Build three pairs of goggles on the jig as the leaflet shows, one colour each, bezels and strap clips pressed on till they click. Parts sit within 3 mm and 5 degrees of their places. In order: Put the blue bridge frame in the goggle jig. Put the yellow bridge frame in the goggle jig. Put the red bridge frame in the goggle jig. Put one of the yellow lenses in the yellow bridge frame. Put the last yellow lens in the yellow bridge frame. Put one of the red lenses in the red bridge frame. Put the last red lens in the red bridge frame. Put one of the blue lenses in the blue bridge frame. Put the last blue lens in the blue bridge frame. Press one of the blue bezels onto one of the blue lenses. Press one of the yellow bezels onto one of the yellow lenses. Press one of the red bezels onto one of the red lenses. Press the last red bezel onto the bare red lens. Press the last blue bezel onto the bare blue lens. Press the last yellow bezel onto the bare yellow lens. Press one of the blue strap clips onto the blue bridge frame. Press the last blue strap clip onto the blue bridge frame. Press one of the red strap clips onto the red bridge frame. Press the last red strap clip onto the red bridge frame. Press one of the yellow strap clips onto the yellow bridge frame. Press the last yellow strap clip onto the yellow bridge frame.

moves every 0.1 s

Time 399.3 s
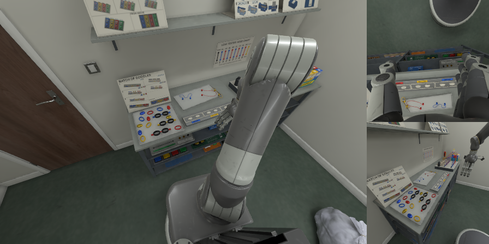C551 R581664385500600500403500476152t500408676i530590678m500590678r470590678e551531315

hold
B500500496
B500500486
B500500472
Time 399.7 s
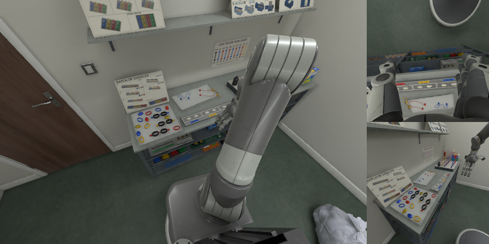C551 R581664385500600500403500476152t500408676i530590678m500590678r470590678e550531316

B500500460
R502500499 B500500449
B500500440
B500500433
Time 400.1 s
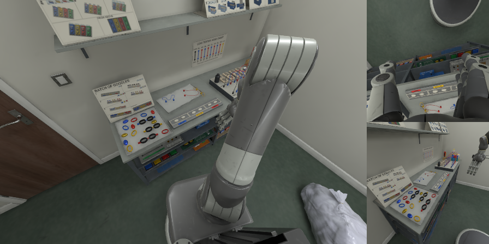C551 R582664384500600500403500476152t500408676i530590678m500590678r470590678e549531316

B500500429
B500500428
B500500429
B500500433
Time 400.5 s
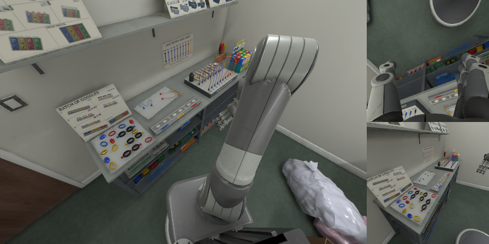C551 R582664384500600500403500476152t500408676i530590678m500590678r470590678e549531316

B500500440
B500500450
B500500461
B500500473
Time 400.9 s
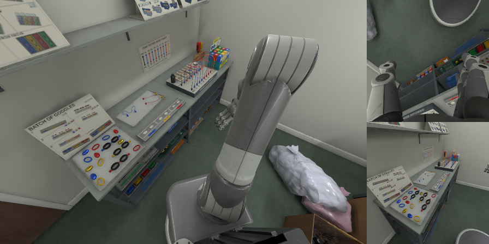C551 R582664384500600500403500476152t500408676i530590678m500590678r470590678e550531315

R499500500 B500500486
R498500501 B503500496
B511500501
B521500501
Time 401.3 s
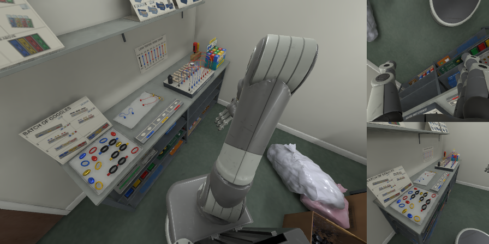C550 R581663385500600500403500476152t500408676i530590678m500590678r470590678e551531315

B531500500
B541500500
B549500500
B555500500
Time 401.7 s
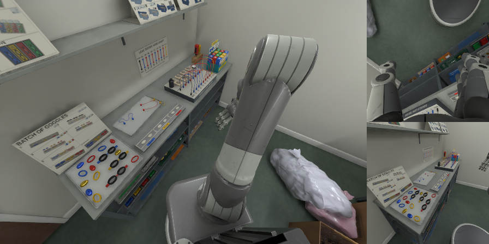C551 R581664385500600500403500476152t500408676i530590678m500590678r470590678e552531313

B560500500
B564500499
R500500500 B565500499
B565500499
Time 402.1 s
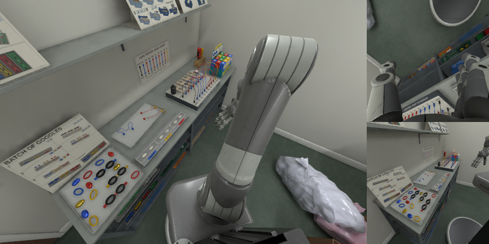C551 R581664385500600500403500476152t500408676i530590678m500590678r470590678e552531312

B563500499
B559500499
B553500500
B547500500
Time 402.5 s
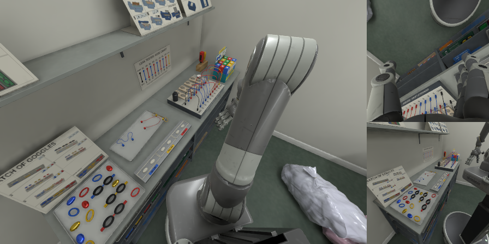C551 R581664384500600500403500476152t500408676i530590678m500590678r470590678e552531313

B539500500
B529500500
B519500500
hold
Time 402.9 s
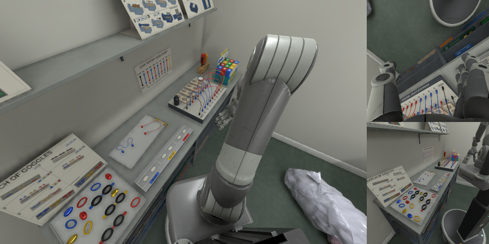C551 R581664384500600500403500476152t500408676i530590678m500590678r470590678e551531315

B501500505
B500500516
B500500531
R498501502 B500500544
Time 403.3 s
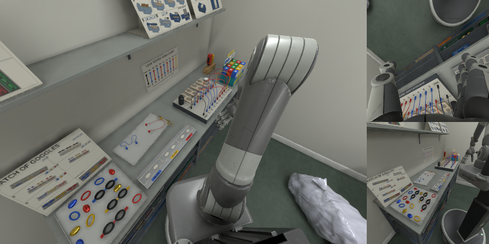C551 R581664384500600500403500476152t500408676i530590678m500590678r470590678e552531315

R498500500 B500500554
B500500562
B499500568
B500500571
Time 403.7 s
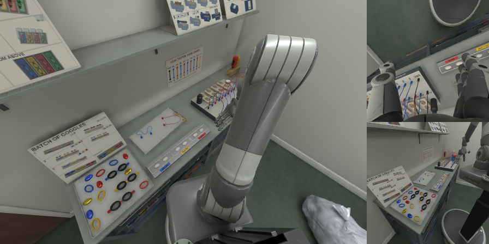C551 R581664385500600500403500476152t500408676i530590678m500590678r470590678e553531315

R499499500 B500500572
B500500570
R500500500 B500500565
B500500557
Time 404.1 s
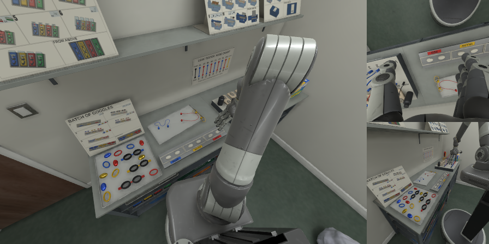C551 R581664385500600500403500476152t500408676i530590678m500590678r470590678e552531315

B500500548
R501500500 B500500536
B500500523
R501500499 B500500510
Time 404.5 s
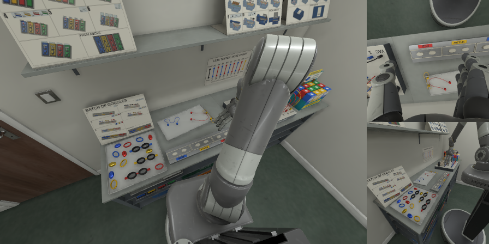C551 R581664385500600500403500476152t500408676i530590678m500590678r470590678e551531316

R502500499
hold
hold
hold
R500501500
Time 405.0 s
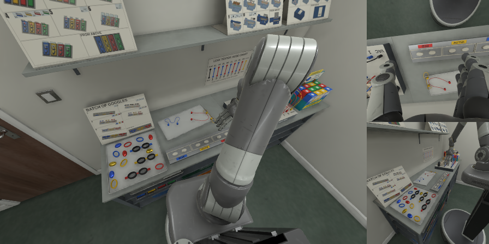C551 R581664385500600500403500476152t500408676i530590678m500590678r470590678e551531315

R500506500e500506500
R500512500e500513500
R500518500e500518500
R500522500e500521501
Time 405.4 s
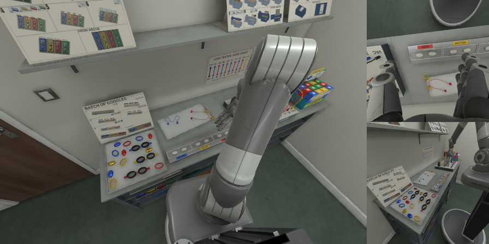C551 R581664385500600500403500476152t500408676i530590678m500590678r470590678e551531316

R500526500e501522502
R499523500e501521501
R499520500e500520500
R500518500e499519499
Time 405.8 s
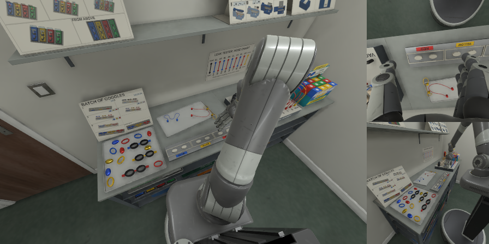C551 R581665385500600500403500476152t500408676i530590678m500590678r470590678e551531316

R500519500e499520500
R500521500e500520500
R500520500e500520500
R500519500e500520499
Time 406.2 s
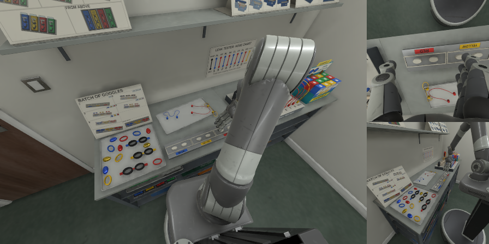C551 R581666385500600500403500476152t500408676i530590678m500590678r470590678e551531316

R500519500e500520499
R500520500e500520500
R500518500e500519499
R500513500e499518497
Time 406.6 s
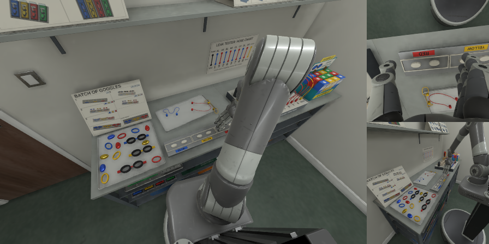C551 R581665385500600500403500476152t500408676i530590678m500590678r470590678e551531316

R500506500e498510497
hold
hold
hold
